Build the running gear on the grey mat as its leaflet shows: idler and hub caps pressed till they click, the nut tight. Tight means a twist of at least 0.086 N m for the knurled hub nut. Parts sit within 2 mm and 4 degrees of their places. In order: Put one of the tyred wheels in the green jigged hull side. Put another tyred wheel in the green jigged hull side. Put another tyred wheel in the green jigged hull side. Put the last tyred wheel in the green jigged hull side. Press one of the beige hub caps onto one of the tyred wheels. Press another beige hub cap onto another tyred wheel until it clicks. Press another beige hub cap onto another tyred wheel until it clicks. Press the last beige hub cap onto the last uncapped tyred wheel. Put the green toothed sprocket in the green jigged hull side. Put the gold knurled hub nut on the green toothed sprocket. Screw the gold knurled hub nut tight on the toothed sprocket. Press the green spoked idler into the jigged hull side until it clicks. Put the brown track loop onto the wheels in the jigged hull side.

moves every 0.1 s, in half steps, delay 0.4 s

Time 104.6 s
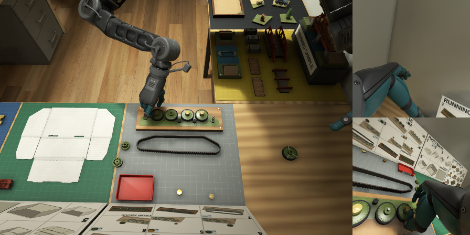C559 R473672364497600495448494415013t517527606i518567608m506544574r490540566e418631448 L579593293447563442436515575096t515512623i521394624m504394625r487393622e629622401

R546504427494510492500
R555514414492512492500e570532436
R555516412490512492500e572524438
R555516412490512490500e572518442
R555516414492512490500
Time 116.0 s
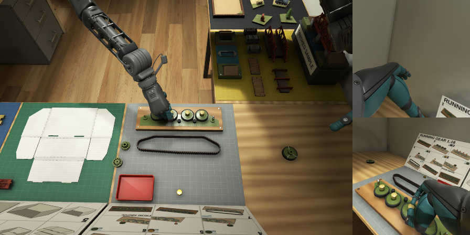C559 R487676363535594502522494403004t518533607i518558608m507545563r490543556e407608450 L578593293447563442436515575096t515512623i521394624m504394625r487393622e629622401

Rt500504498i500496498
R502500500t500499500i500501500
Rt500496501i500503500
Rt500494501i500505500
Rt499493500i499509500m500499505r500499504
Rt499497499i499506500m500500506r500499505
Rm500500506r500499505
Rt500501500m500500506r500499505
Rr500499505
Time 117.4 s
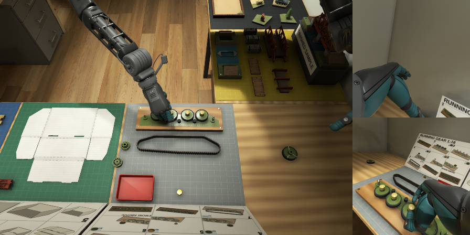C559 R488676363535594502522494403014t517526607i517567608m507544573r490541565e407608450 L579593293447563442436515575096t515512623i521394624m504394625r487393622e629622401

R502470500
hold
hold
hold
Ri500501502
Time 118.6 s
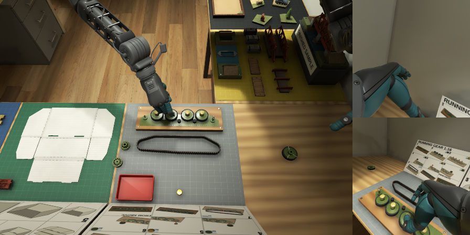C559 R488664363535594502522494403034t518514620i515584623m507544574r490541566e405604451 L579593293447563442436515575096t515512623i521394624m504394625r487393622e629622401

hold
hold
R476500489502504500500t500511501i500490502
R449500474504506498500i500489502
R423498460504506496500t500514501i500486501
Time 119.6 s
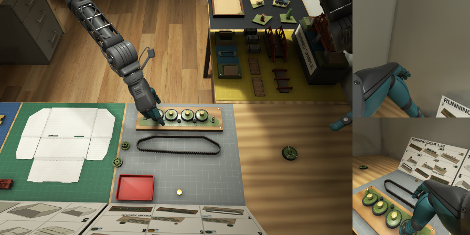C559 R476664356537593503518496402050t515502625i515591626m507544574r490541566e404602452 L579593293447563442436515575096t515512623i521394624m504394625r487393622e629622401

R412526449504508496500t500502500i500495500m499500500
R430548450502508496500i500496500
R457554463502506498500t500501500i500497500e519526465
R479544479t500510499i501490499m500500499r500500499
R492524490t500502500i500499500m501500500r501500500
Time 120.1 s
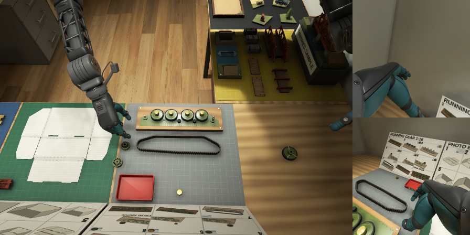C559 R450665342541591503509499400033t515514625i515580626m507544574r490541566e405602451 L579593293447563442436515575096t515512623i521394624m504394625r487393622e629622401

Rr500500501
Rt500497500m500500501
hold
hold
R502502500
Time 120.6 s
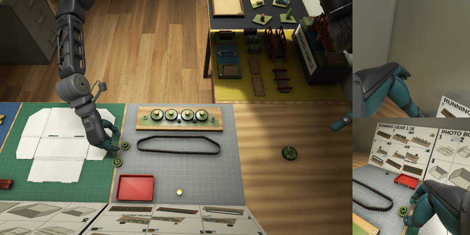C559 R441675335543590503506500400024t515519624i515574626m506544574r490541565e409608444 L579593293448563442436515575096t515512623i521394624m504394625r487393622e629622401

R504504498
R508506498
R510506498
R508508498
R508508498
R508508498
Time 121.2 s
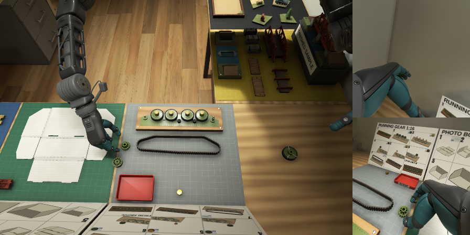C559 R442675335542591503506500400028t515517624i515576626m506544574r490541566e409609444 L579593293447563442436515575096t515512623i521394624m504394625r487393622e629622401

R508508498
R506510500
R504510500
R504510500
R506510500
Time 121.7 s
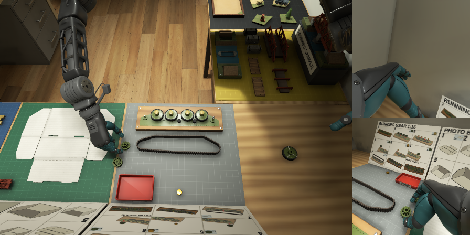C559 R444677334542590503506500400028t515517624i515576626m506544574r490541566e410610443 L579593293447563442436515575096t515512623i521394624m504394625r487393622e629622401

R504510502
R502510502
R502510500
R502510498
R500512500
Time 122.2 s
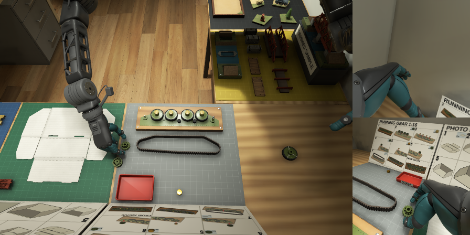C559 R446680334543590503506500400028t515517624i515576626m506544574r490541566e410611442 L579593293447563442436515575096t515512623i521394624m504394625r487393622e629622401

R500514502
R500500502
hold
hold
hold
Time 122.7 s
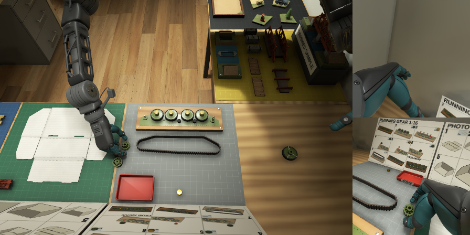C559 R446682334543590502506500400027t515517624i516575626m506544574r490541566e411612442 L579593293447563442436515575096t515512623i521394624m504394625r487393622e629622401

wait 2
Rt500505500i500494499
R500500502
Rt500505500i500495500
Rt500504500i500496500
Rt500504500i500496500
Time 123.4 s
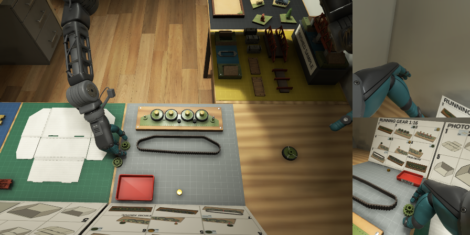C559 R446682334543590503506500400028t515517624i515576626m506544574r490541566e411612442 L579593293447563442436515575096t515512623i521394624m504394625r487393622e629622401

Ri500495500
Rt500501500i500498500
Rt500508498i501492498m500500498r500500498
Rt501514496i502486496m500500497r500500497
R500498500t501517496i502484496m500500497
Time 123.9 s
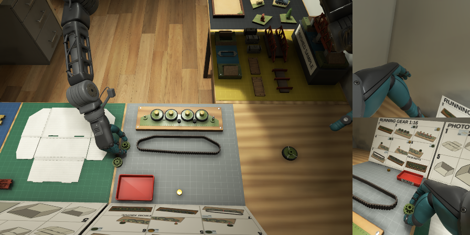C559 R446682335542590503506500400018t515524624i515569626m506544574r490541566e411612442 L579593293447563442436515575096t515512623i521394624m504394625r487393622e629622401

Rt501517496i502484495m500500497r500500497
Rm500500497r500500497
Rm500500497
Rm500500497r500501497
hold
R502492500m500500497r500501497
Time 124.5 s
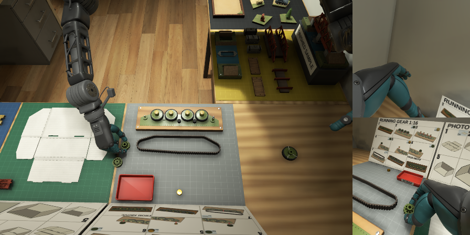C559 R446682335542590503506500400015t515525624i516568625m506544571r490541563e411612442 L579593293447563442436515575096t515512623i521394624m504394625r487393622e629622401

R506470502
R522456505t502517496m500500497r500501497
R554460514
R585474525500500498500
R599482529m500501499
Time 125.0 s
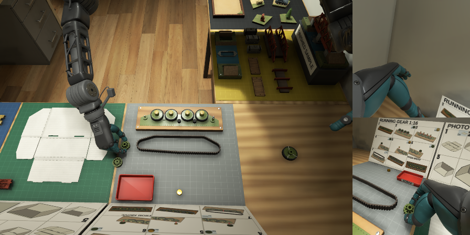C559 R446681335543590503506500400016t515525624i516567625m506544566r490542559e411612442 L579593293447563442436515575096t515512623i521394624m504394625r487393622e629622401

R601486529
R601488527
R601488529
R601488529e510510484
R601488529e513514480
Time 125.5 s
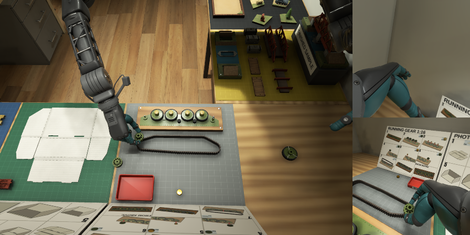C559 R462673339543590503506500400016t515525624i516567625m506544563r490543556e408608445 L579593293447563442436515575096t515512623i521394624m504394625r487393622e629622401

R601488529e519522475
R601490529498500500500e525528473
R601490529e529530469
R601492529
R599496527
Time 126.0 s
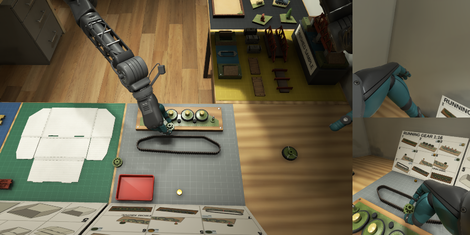C559 R489669347543590503506500400016t515525624i516567625m506545563r490543556e411611441 L579593293447563442436515575096t515512623i521394624m504394625r487393622e629622401

R587502525
R565506518
R540506513
R518502505
hold
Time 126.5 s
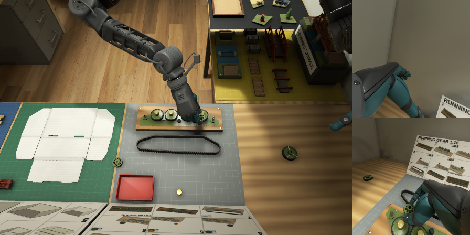C559 R515667355543590502506499400016t515525624i516567625m506545563r490543556e419619433 L579593293447563442436515575096t515512623i521394624m504394625r487393622e629622401

hold
hold
hold
hold
hold
R500502500
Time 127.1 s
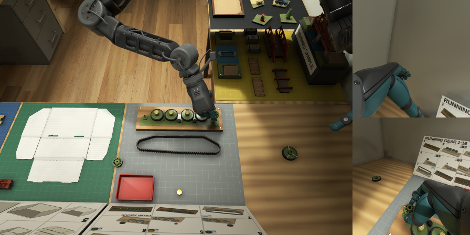C559 R525668358543590502506500400016t515525624i516567625m506545563r490543556e425624429 L579593293447563442436515575096t515512623i521394624m504394625r487393622e629622401

R500506500500498500500
R500510502
R500512502
R500512500
R500512500
R500512500
R500512500
R500510500
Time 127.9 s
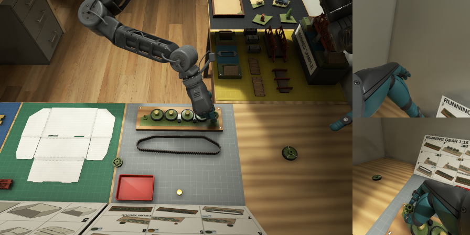C559 R525670358543590502506500400016t515525624i516567625m506545563r490543556e425624430 L579593293447563442436515575096t515512623i521394624m504394625r487393622e629622401

R500510500
R500510500
R500512500
R500512500
R502512500
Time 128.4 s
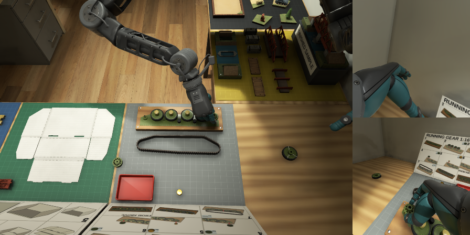C559 R525673358543590502506500400016t515525624i516567625m506545563r490543556e425625430 L579593293447563442436515575096t515512623i521394624m504394625r487393622e629622401

R502510500
R500510500
R500508500e500496498
R500506500
hold
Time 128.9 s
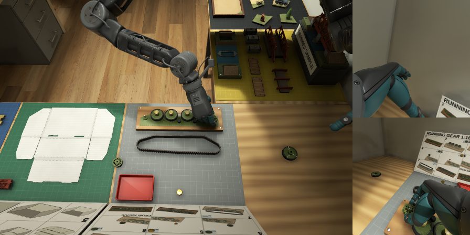C559 R525676358543590502506500400016t515525624i516567625m506545563r490543556e426627431 L579593293447563442436515575096t515512623i521394624m504394625r487393622e629622401

hold
hold
R500500500
hold
hold
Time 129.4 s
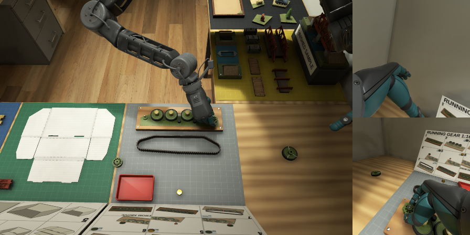C559 R525677358543590502506500400016t516525624i516567625m506545563r490543556e426626430 L578593293447563442436515575096t515512623i521394624m504394625r487393622e629622401

hold
R500500500
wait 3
Rt501514496i501488497
R500502500t500505499i500495499
R502504500t500499500i500501500
Rt500497500i501503500
R500504502t500496500i501505500
Rt500494500i500507500m500499505r500499504
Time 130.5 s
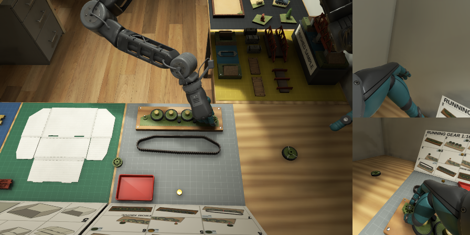C559 R525677358543590502506500400016t516525624i515567625m506545563r490543556e425626430 L579593293447563442436515575096t515512623i521394624m504394625r487393622e629622401

Rt499496500i499505500m500498507r500499505
Rm500498507r500499506
Rm500500506r500499505
Rm500501504r500499505
R500498500m500501503
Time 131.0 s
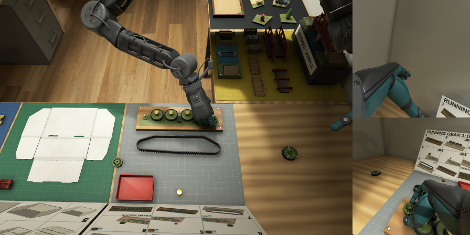C559 R525678358543590502506500400025t516519624i516574625m506544566r490542558e426627431 L579593293447563442436515575096t515512623i521394624m504394625r487393622e629622401

R500484500
R500468500
R500454498
R500446498
R500454498
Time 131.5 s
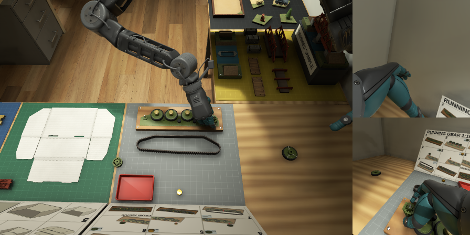C559 R525677358543590502506500400027t515517624i515575625m506544574r490540565e426627431 L579593293447563442436515575096t515512623i521394624m504394625r487393622e629622401

R500470500
R500484500
R500494500
hold
hold
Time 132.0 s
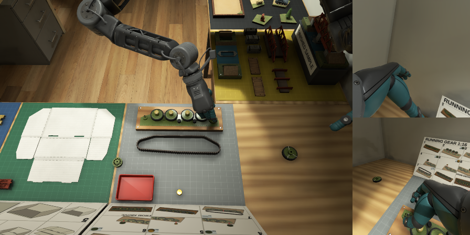C559 R525666358543590502506500400027t515517624i515576625m506544574r490540566e424623429 L579593293447563442436515575096t515512623i521394624m504394625r487393622e629622401

Ri500501500
Rt500494501i500508502
Rt500484501i500519501
Rt500476500i500524499
Rt500477498i500520497
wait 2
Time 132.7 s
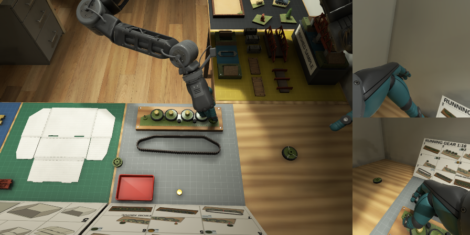C559 R525664358543590502506500400034t515514625i515582626m506544574r490540566e424622429 L579593293447563442436515575096t515512623i521394624m504394625r487393622e629622401

hold
hold
R489500480502508504500t500515501i500490501
R479502459504518508500t500516500i500489501
R470502439504526512500t500514497i500487499e523494469
R466502429504530516500t500509492i500487489
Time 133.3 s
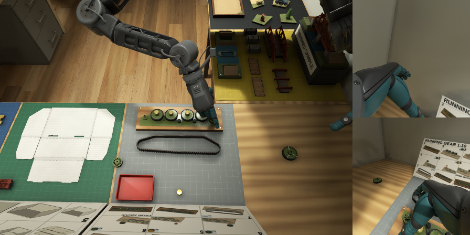C559 R525664358543590502506500400071t515488623i515605624m506544574r490540566e424622429 L579593293447563442436515575096t515512623i521394624m504394625r487393622e629622401

R462502425507532518500t501511484i501486483
R462504423507532518500t501510486i501489486
R462504423504532516500t501511491i502490493
R462504423504532516500t501510497i502491499
R462502423505532518500t500503499i500498499e549486457
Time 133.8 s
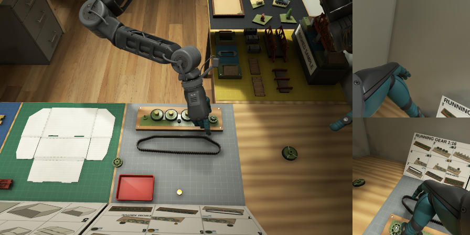C559 R519665346536593499489503401043t515507621i515587622m506544574r490540566e428622423 L579593293448563442436515575096t515512623i521394624m504394625r487393622e629622401

R462502423505532518500t500501500i500497500e553482454
R462504423505532518500t500501500e559482456
R464506423504532516500
R466512427504532516500t500501499i500498499
R466522431504530516500t500505498i501495498m500500498r500500498
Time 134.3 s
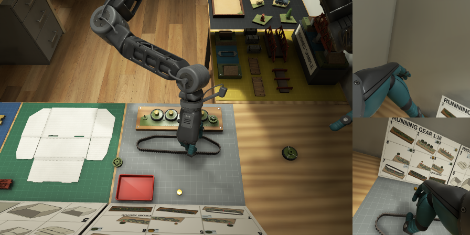C559 R508667326521598497460505408020t517522607i517571608m506544574r490540566e440620412 L579593293448563442436515575096t515512623i521394624m504394625r487393622e629622401

R468538437504524514500t500501500i500498500m500499500r501500500
R470550441502518510500t500504499i500496499m500500499r500500499
R477546455500512508500t500499501i499503501m500500501r500500501
R485536472498508506500r500500501
R494520486
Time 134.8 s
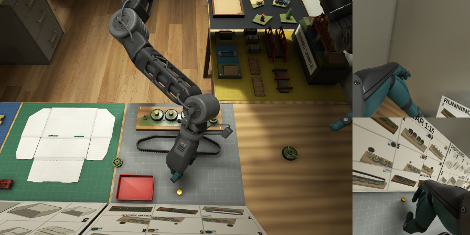C559 R498670306506600499435503424016t517525606i517567607m506544574r490540565e459616401 L579593293448563442436515575096t515512623i521394624m504394625r487393622e629622401

Ri500501500
hold
R500502500500500500500
hold
R500500500
